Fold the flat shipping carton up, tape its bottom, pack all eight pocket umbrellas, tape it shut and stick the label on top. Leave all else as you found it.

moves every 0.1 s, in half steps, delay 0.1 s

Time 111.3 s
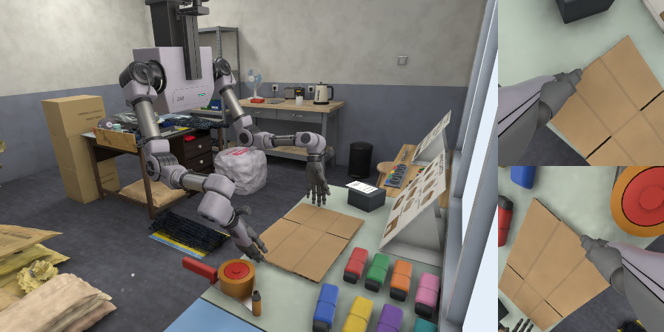C520 R506634464562520576504596471030t555604574i530644597m505653602r480645597l456622585e420591498 L559638534454546424458413473030t556396574i530357597m505347602r480356598l456378585e496592601

R473500535500498502500 L456500529500496500500
R462502538502496500500m500499501 L447502543500494502500
R463502536502494499500 L447502543m500502503
R463500536502494499500m500498502 L450502539500496502500m500503503
R461500536502494499500 L449502541500496502500m500503503
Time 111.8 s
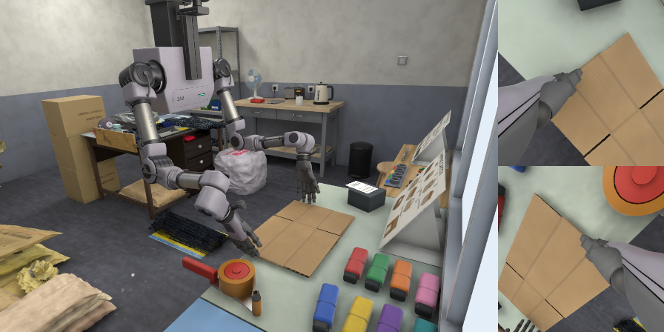C520 R500634473560522577503595470030t555604574i530644597m505654601r480645597l456622585e413596504 L549638541457547423458414471031t556396574i530357597m505345600r480356598l456378585e485599608

R460502538 L447502543500496502500m500503503
R464500531502496499500m500497503 L453500542495498503500m500503503
R470500507505496497500 L483496545486502509500
R479498485507496496500m500497503 L514492546476504515500m500503504
R492498484507498496500m500499502 L521490532481504512500m500501502
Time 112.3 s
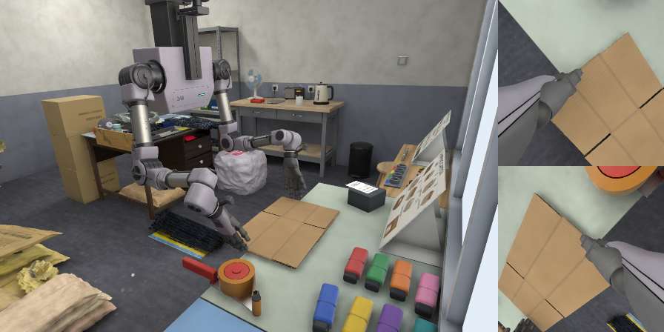C520 R490634480557521579505596471029t555604574i530644597m505653602r480645597l456622585e402599508 L538638552458543420461412473030t556396574i530357597m505347602r480356598l456378585e474603621

R498498491m500501499 L509494512492502506500m500499499
hold
Rm500501499 Lm500499498
L503500503498500501500m500499499
R499500498502500499500 L508500510488504505500
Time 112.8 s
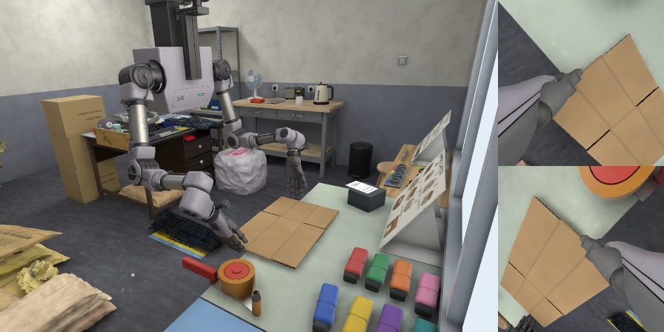C520 R489634478557517580507596474029t555604574i530644597m505653602r480645597l456622585e400598505 L540636556455534418466408481029t556396574i530357597m505347602r480356598l456378585e480602630

R494500492505500495500 L511500515479506511500
R490500489508498494500 L512500519474508514500
R494500492507498496500 L511498515474506514500
R501498502507498496500 L501496502481504512500
R508496516508498494500 L493494488488504507500
